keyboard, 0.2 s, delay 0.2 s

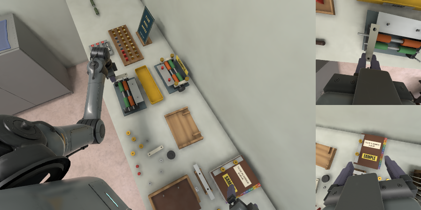R 337 700 -127, 38 82 43, 75 0 -66, 94. L -269 790 479, 0 100 -1, 38 -1 -93, 17. Base. Head 42 69. Camera 902, 0 93 36, 100 0 0

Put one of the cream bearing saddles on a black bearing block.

L> a1 f1 x17
